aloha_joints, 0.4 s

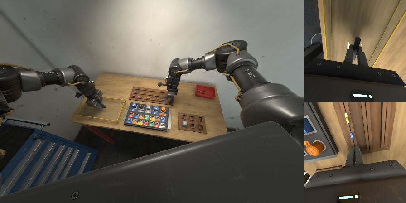R joints 85 29 -117 88 -61 -4 -98, 533 -255 16, 0 0 -100, 92 -39 0, 4. L joints 91 22 -127 78 -55 8 35, 583 249 35, 0 0 -100, 92 -39 0, 13. Torso joints 886. Base. Head -14 56. Camera 120 -17 660, 54 -14 -83, -24 -97 0
[1.587, 0.380, -2.208, 1.353, -0.954, 0.142, 0.609, 0.12, 1.482, 0.504, -2.037, 1.536, -1.060, -0.062, -1.702, 0.04, 0.886, 0.000, 0.000, 0.000, -0.245, 0.976]

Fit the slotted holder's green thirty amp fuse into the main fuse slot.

[1.589, 0.381, -2.208, 1.354, -0.955, 0.143, 0.608, 0.00, 1.556, 0.495, -1.989, 1.666, -1.151, -0.051, -1.573, 0.00, 0.886, 0.000, 0.000, 0.000, -0.244, 0.976]
